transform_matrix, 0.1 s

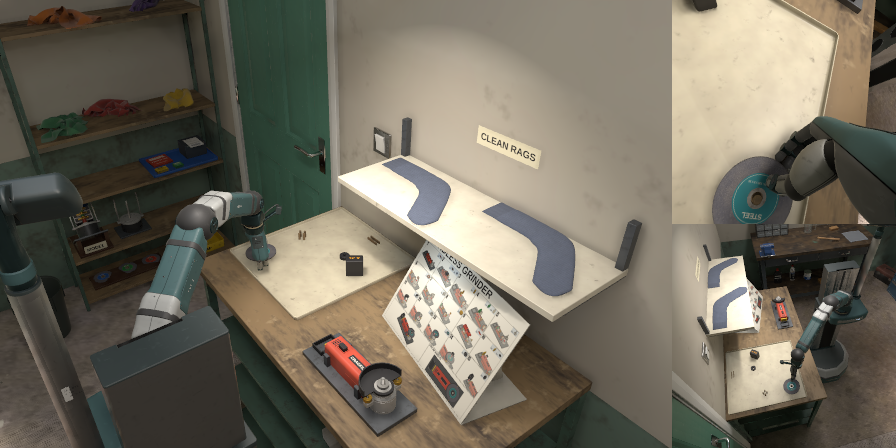R 499 -498 29, 55 -25 -80, -72 33 -61, 21, tips 15 29 124, 21 65 125, 4 65 125. Base. Camera -928 159 1139, 70 -47 -54, -57 -82 -2
matrix: -0.416 -0.724 0.550 0.499 -0.909 0.329 -0.254 -0.498 0.002 -0.606 -0.795 0.029; gripper: 0.021; thumb: 0.015 0.029 0.124; index: 0.021 0.065 0.125; middle: 0.004 0.065 0.125
base: 0.000 0.000 0.000

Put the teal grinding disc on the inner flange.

matrix: -0.416 -0.724 0.550 0.504 -0.909 0.330 -0.254 -0.500 0.002 -0.606 -0.795 0.028; gripper: 0.020; middle: 0.004 0.064 0.125
